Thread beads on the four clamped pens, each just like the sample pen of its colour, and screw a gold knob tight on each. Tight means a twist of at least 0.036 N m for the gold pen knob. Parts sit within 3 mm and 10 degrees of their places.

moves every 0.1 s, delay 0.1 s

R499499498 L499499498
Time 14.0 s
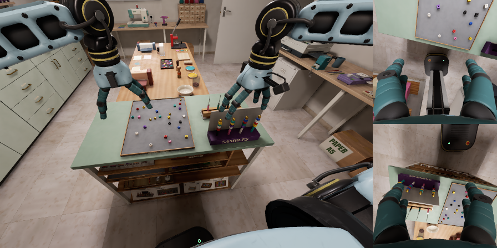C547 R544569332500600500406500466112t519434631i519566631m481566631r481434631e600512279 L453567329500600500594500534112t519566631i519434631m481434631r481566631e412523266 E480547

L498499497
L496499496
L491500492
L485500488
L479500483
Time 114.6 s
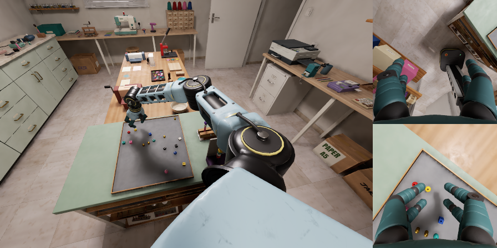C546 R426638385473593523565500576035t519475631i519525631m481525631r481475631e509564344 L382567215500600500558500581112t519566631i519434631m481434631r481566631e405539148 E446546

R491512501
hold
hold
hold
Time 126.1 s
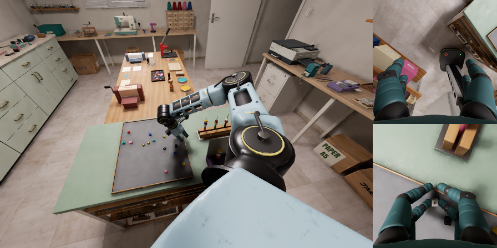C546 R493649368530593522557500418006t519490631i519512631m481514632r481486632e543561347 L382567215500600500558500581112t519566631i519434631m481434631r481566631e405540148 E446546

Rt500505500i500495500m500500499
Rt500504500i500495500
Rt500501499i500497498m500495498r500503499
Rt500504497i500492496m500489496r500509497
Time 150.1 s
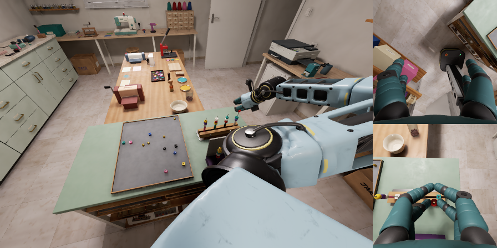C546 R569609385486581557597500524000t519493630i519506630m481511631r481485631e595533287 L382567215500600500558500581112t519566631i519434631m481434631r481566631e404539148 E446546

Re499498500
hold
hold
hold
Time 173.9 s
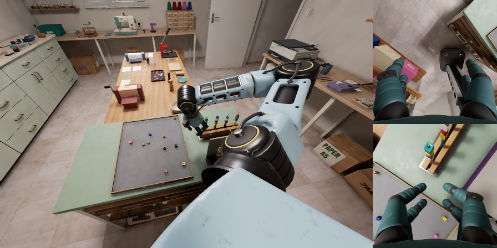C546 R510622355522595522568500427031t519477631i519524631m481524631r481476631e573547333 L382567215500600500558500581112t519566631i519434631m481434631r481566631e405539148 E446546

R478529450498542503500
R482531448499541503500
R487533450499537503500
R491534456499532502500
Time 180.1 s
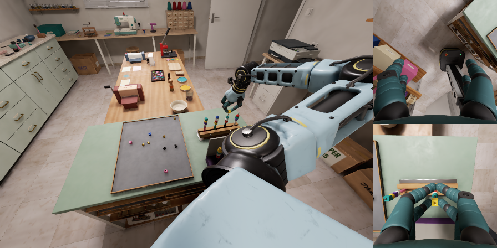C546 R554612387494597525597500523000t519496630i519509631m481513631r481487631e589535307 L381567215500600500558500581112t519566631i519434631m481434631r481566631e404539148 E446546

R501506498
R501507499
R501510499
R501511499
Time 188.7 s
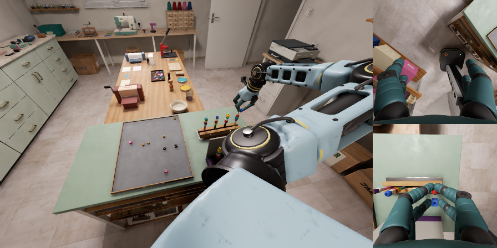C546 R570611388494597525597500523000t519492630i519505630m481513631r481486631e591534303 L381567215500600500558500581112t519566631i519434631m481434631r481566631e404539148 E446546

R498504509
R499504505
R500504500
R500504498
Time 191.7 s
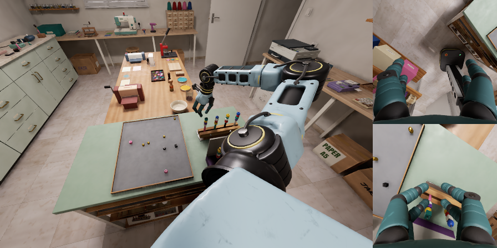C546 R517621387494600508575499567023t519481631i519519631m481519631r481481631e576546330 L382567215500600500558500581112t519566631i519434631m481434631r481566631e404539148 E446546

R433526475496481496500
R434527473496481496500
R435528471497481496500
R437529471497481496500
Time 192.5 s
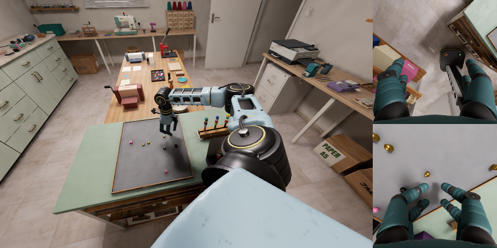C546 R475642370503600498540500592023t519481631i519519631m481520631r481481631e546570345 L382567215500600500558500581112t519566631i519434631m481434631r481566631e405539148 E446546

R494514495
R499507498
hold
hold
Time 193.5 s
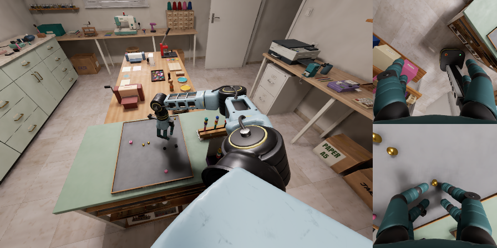C546 R472647368504600499537500593023t519481631i519519631m481520631r481481631e540571345 L382567215500600500558500581112t519566631i519434631m481434631r481566631e405539148 E446546

Re495484504
hold
hold
hold
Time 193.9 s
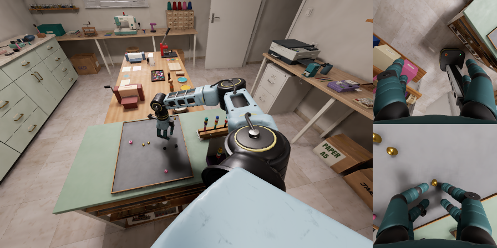C546 R472646369504600499537500593023t519481631i519519631m481520631r481481631e539566347 L382567215500600500558500581112t519566631i519434631m481434631r481566631e405539148 E446546

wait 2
R501501499
R501504499500500501500
R501506499
R501506499
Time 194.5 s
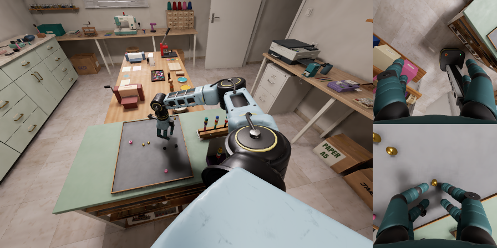C546 R472647368504600499537500593023t519481631i519519631m481520631r481481631e539566347 L382567215500600500558500581112t519566631i519434631m481434631r481566631e405539148 E446546

R501505499
R501504499
R501504499
R500503499
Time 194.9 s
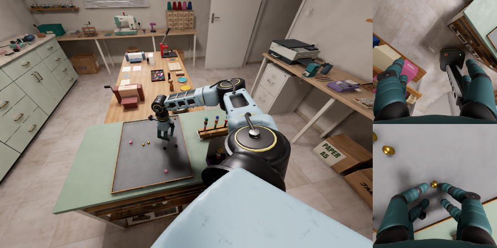C546 R472649368503600499537500593023t519481631i519519631m481520631r481481631e539566347 L382567215500600500558500581112t519566631i519434631m481434631r481566631e405539148 E446546

R500503499
R501503499
R501503500
R501503500
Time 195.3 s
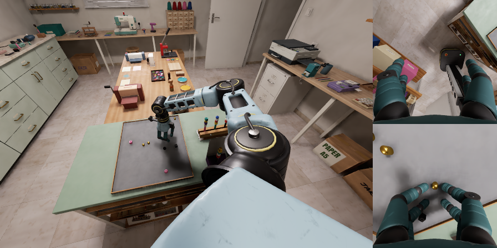C546 R472650368503600499537500593023t519481631i519519631m481520631r481481631e538567347 L382567215500600500558500581112t519566631i519434631m481434631r481566631e405539148 E446546

R501499499
hold
hold
hold
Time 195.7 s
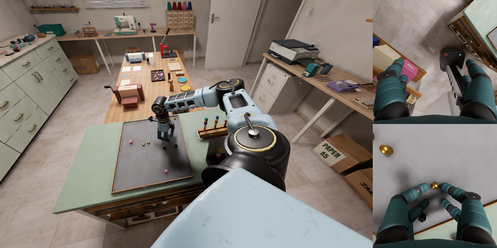C546 R472650368503600499537500593023t519481631i519519631m481520631r481481631e538567347 L382567215500600500558500581112t519566631i519434631m481434631r481566631e405539148 E446546

hold
hold
R501499500t500505500i500495500m500495500r500505500
hold
Rt500505500i500495500r500505500
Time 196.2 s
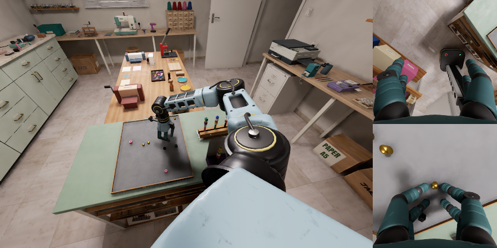C546 R472650368503600499537500593018t519483631i519517631m481517631r481483631e539567347 L382567215500600500558500581112t519566631i519434631m481434631r481566631e405539148 E446546

Rt500505500i500495500m500495500r500505500
Rt500505500i500495500r500505500
R501500499t500503500i500498500m500495500r500505500
Rt500499500i500500499m500495500r500505500
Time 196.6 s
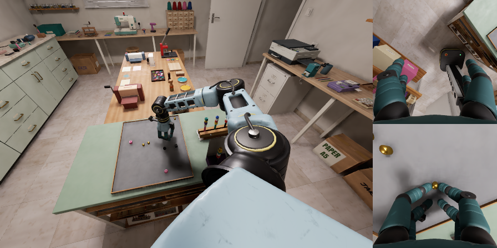C546 R472650368503600499537500593010t519488632i519514632m481512631r481489631e539567347 L382567215500600500558500581112t519566631i519434631m481434631r481566631e405539148 E446546

R501500499500500499500i500500499m500495500r500505500
Rm500495500r500505500
Rt500501500m500497500r500502500
Rt500505498i500494498m500496498r500505497
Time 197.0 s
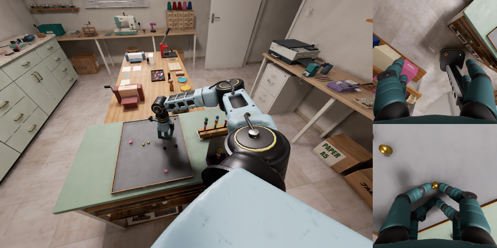C546 R472650368504600499537500593011t519487631i519514631m481507631r481493632e538567347 L382567215500600500558500581112t519566631i519434631m481434631r481566631e405539148 E446546

Rt500507498i500491497m500493496r500508496
hold
Rt500504498m500494497r500506497
Rt500503499i500494498m500497499r500504498
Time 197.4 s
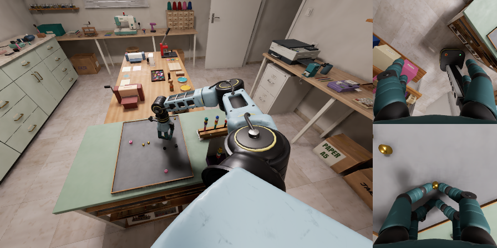C546 R472650368504600499537500593008t519489631i519513631m481506630r481494631e538567347 L382567215500600500558500581112t519566631i519434631m481434631r481566631e405539148 E446546

hold
Rt500503499
R501498500
R501492500
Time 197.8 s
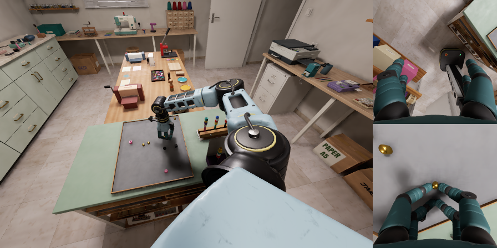C546 R472650368504600499537500593008t519489631i519513631m481507631r481494631e538567347 L382567215500600500558500581112t519566631i519434631m481434631r481566631e405539148 E446546

R501484499
R506471499
R514461500
R529453502500501500500
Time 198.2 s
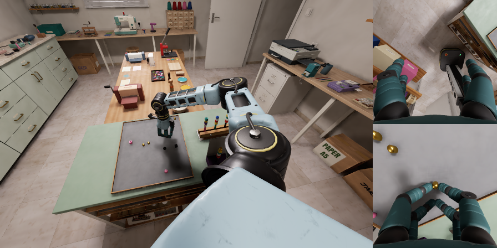C546 R474644368504600499537500593009t519489631i519513631m481507631r481494631e540565347 L382567215500600500558500581112t519566631i519434631m481434631r481566631e405539148 E446546

R543451503
R555452504m500495498r500505498
R560455504499501500500t500504499i500493498r500506498
R564459504499502499500t500505498i500492497m500494497r500507497
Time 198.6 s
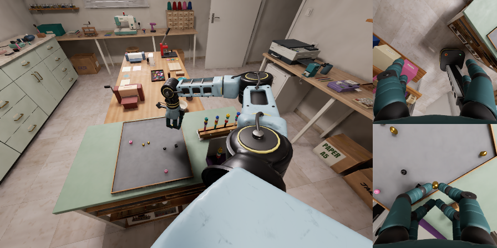C546 R488627370503600499538500593008t519489631i519513631m481507631r481494631e555559344 L382567215500600500558500581112t519566631i519434631m481434631r481566631e405539148 E446546

R566463505i500491497m500493497
R569468505
R570474505499501499500t500505498
R565480504500502499500e536493466
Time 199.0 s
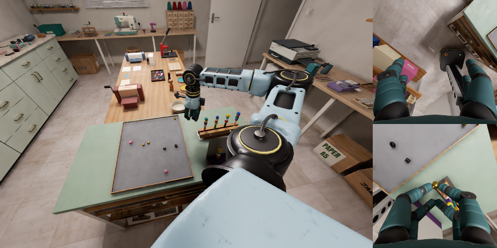C546 R511615372503600499539500592008t519489631i519513631m481507631r481495631e572553334 L382567215500600500558500581112t519566631i519434631m481434631r481566631e405539148 E446546

R557486503e528496470
R542496502e518498479
R527504501e511500487
R514506501i500493497m500494497r500506497e504500495
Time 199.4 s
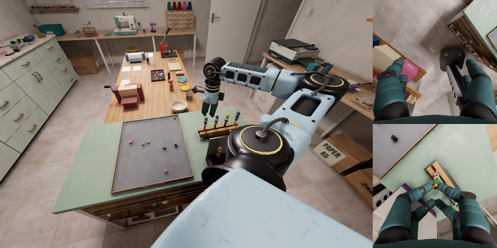C546 R529611373503600499541500591008t519489631i519513631m481507631r481495631e583551323 L382566215500600500558500581112t519566631i519434631m481434631r481566631e404539148 E446546

Rt500503499i500495498m500496498r500504498
hold
hold
hold
R499500498
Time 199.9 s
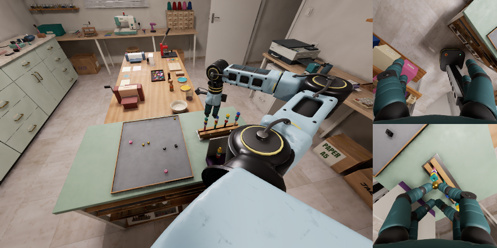C546 R531612373504600499541500591008t519489631i519513631m481507630r481494631e585551321 L382567215500600500558500581112t519566631i519434631m481434631r481566631e404539148 E446546

R497501498
R495502498
R496503499
R498504499
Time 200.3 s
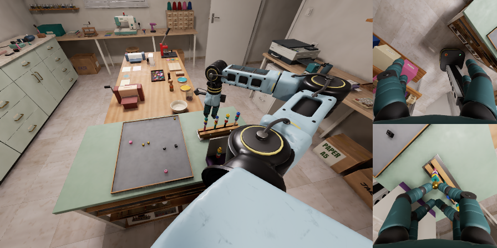C546 R530613373504600499541500591008t519489631i519513631m481507630r481494631e584551322 L382567215500600500558500581112t519566631i519434631m481434631r481566631e404539148 E446546

R500504499
R501504499
R501504499
R501504499
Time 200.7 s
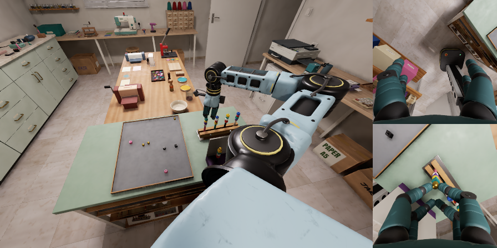C546 R530615373504600499541500591008t519489631i519513631m481507630r481494631e584551322 L382567215500600500558500581112t519566631i519434631m481434631r481566631e404539148 E446546

R501504499
R501503499
R500502499
R500502499
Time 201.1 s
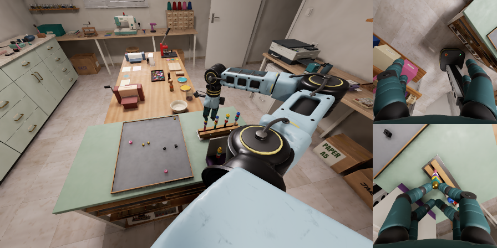C546 R530616373504600499541500591008t519489631i519513631m481507630r481494631e584551322 L382567215500600500558500581112t519566631i519434631m481434631r481566631e404539148 E446546

hold
R500501499
hold
hold
R500500497500509501500
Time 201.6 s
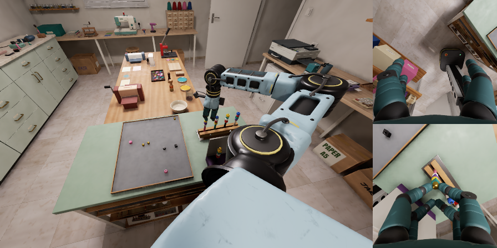C546 R530617373504600499541499591009t519489631i519514631m481507630r481494631e584551322 L382567215500600500558500581112t519566631i519434631m481434631r481566631e404539148 E446546

R499500496500519501500
R497500494500533500500
R495500494500543500500
R493500494500554500500i500492497r500505498e499504502
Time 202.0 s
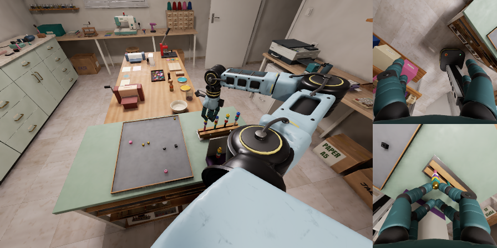C546 R529617372503600498563500577008t519489631i519514631m481507630r481494631e584551322 L382567215500600500558500581112t519566631i519434631m481434631r481566631e404539148 E446546

R491500494500561500500m500494498r500506498
R490500496500565500500t500504499i500491497r500507497
R490500498500566500500i500490497m500493497
R489500500500567500500
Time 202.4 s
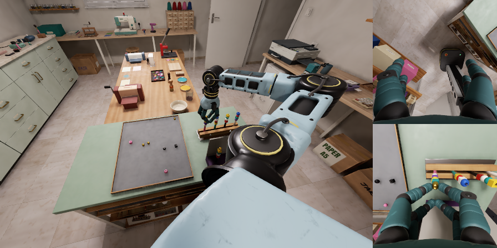C546 R526617371501600497599500515008t518489631i519513631m481507631r481495631e583552323 L382567215500600500558500581112t519566631i519434631m481434631r481566631e404539148 E446546

R490500502500567500500t500505498i500491497e496502505
R491500504500567500500e496503505
R492500506500567500500e496503505
R494500508500567500500e496502505
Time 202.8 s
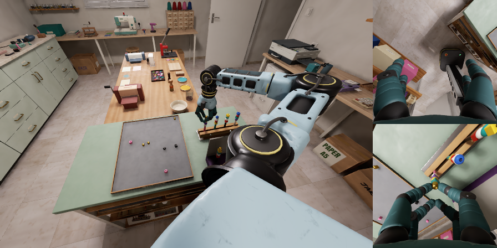C546 R522617372498600497579500439008t518489631i519513631m481507631r481495631e582552324 L382567215500600500558500581112t519566631i519434631m481434631r481566631e404539148 E446546

R496500509501567500500e496500504
R498500510501567500500e497501504
R500500510500567501500e497501503
R502500510500567501500e498500502
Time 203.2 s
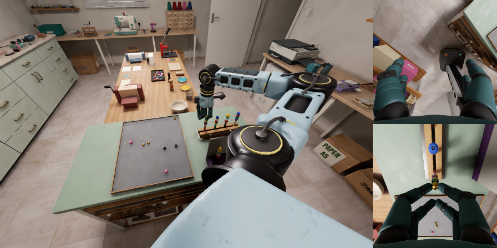C546 R521617375497600500510500400008t518489631i519513631m481507631r481495631e581552326 L382567215500600500558500581112t519566631i519434631m481434631r481566631e405539148 E446546

R505500509500567500500e498499502
R507500508500567500500e499500501
R509500507500567500500
R510500505501567500500
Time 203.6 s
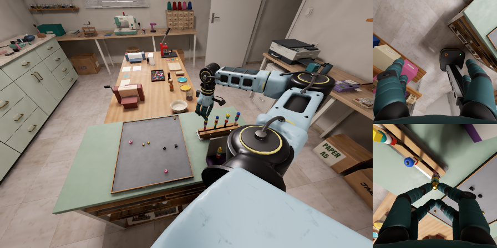C546 R522617379497600502434500425008t518489631i519512631m481507631r481495631e580552327 L382566215500600500558500581112t519566631i519434631m481434631r481566631e405539148 E446546

R511499503501566500500
R511499501501562500500e502500498
R510500499500555500500e502501498
R508500498500545500500e502502498
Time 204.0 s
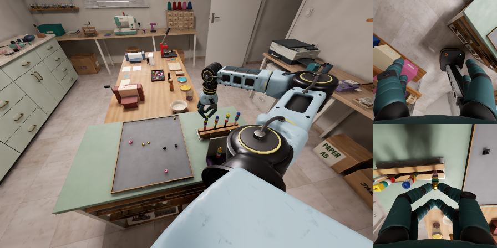C546 R526617380500600504400500493008t518489631i519513631m481507631r481495631e581551326 L382566215500600500558500581112t519566631i519434631m481434631r481566631e405539148 E446546

R506500497500534500500
R504500498500520500500
hold
hold
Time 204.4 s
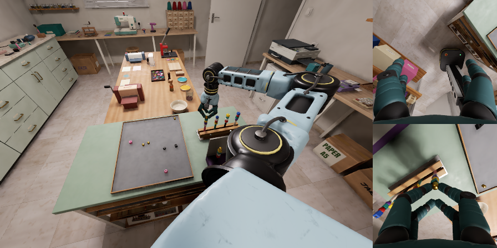C546 R527617380501600503405500531008t518489631i519513631m481507631r481495631e581552325 L382566215500600500558500581112t519566631i519434631m481434631r481566631e404539148 E446546

hold
hold
R501500498500498500500t500503499i500495498m500496498r500504498
R500500498500495500500t500499500i500499500m500501500r500501500
R499499499500488500500t500498500i500502500m500502500r500498500
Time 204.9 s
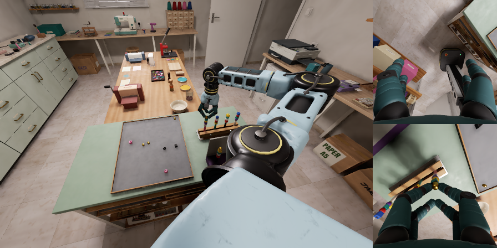C546 R527617380501600503405500530008t518489631i519513631m481507631r481494631e581552325 L382566215500600500558500581112t519566631i519434631m481434631r481566631e405539148 E446546

R497499499500479500500t500496500i500504500m500504500r500496500
R495499499500466500500t500494500i500506500m500508500r500490500
R493499499500454500500t500496500
R491498498500443500500i500500499r500493500
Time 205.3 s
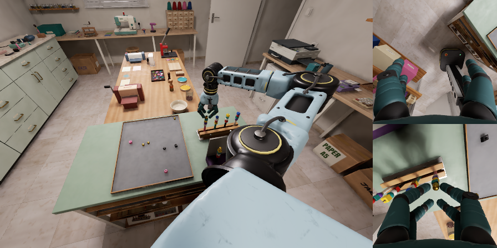C546 R526617380500600503400500501019t518484631i519518631m481513631r481488631e581551326 L382566215500600500558500581112t519566631i519434631m481434631r481566631e404539148 E446546

R490498496500436500500e498503503
R491499493500432500500i500498500e499502501
R492499491500430500500m500501500e501504500
R495499490500429500500
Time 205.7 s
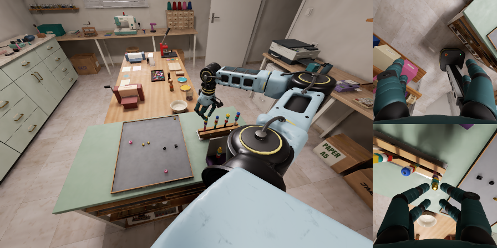C546 R523617379498600502427500431019t518483631i519518631m481516631r481483631e580552326 L382566215500600500558500581112t519566631i519434631m481434631r481566631e404539148 E446546

R496498489500429501500
R499499489500429500500
R500499488500430500500
R502499489500435500500
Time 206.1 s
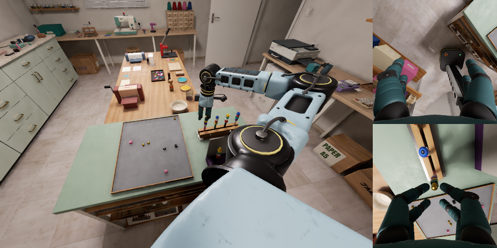C546 R521617375497600500505500400019t518483631i519517631m481517631r481483631e581552326 L382567215500600500558500581112t519566631i519434631m481434631r481566631e404539148 E446546

R504499490500442500500e503502497
R505499493500453500500
R504499495500464500500
R503499497500479500500
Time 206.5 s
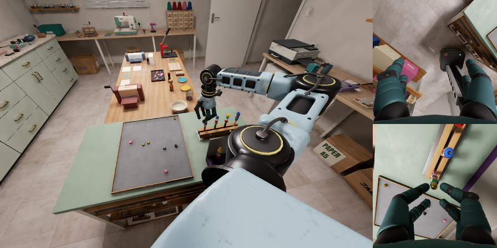C546 R522617372498600498566500425019t518483631i519517631m481517631r481483631e582552325 L382567215500600500558500581112t519566631i519434631m481434631r481566631e404539148 E446546

R501499498
hold
hold
R501499499500500500500
hold
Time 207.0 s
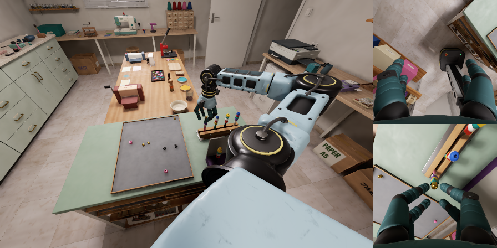C546 R523617372498600498575500434019t518483631i519517631m481517631r481483631e582552324 L382567215500600500558500581112t519566631i519434631m481434631r481566631e404539148 E446546

hold
R501499498500491500500
R503500497500481500500
R505500496500468500500
R507499496500458500500
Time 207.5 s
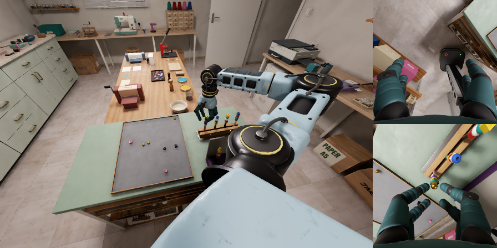C546 R523617371499600497584500445019t518483631i519517631m481517631r481483631e582552324 L382567215500600500558500581112t519566631i519434631m481434631r481566631e404539148 E446546

R508499497500447500500e503502497
R510499498500440500500
R510499500500436500500
R510500501500435500500
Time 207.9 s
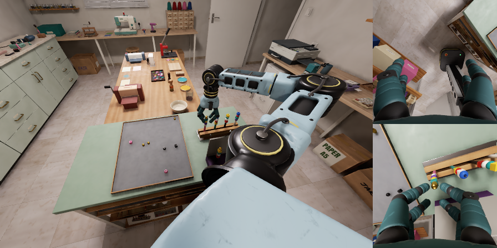C546 R526616371500600497600500506019t518483631i519517631m481517631r481483631e583552323 L382567215500600500558500581112t519566631i519434631m481434631r481566631e404539148 E446546

R509500503500434500500e501501499
R508499505500434500500
R507499507500434500500
R506500508500434500500
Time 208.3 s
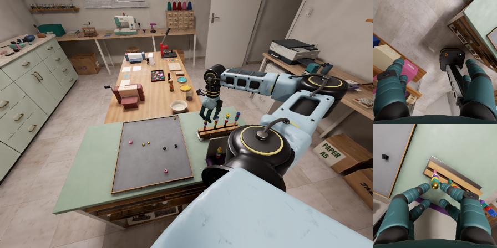C546 R529617372502600498565500576019t518483631i519517631m481517631r481483631e584552322 L382567215500600500558500581112t519566631i519434631m481434631r481566631e404539148 E446546

R504499509500434500500e498502503
R502499509500435500500
R500499509500439500500
R499500507500445499500
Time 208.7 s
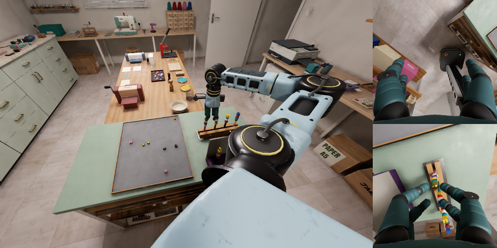C546 R530617376503600500491500600019t518483631i519517631m481517631r481483631e583552323 L382567215500600500558500581112t519566631i519434631m481434631r481566631e404540148 E446546

R498499506500456500500
R498499504500467500500
R499499502500480500500
hold
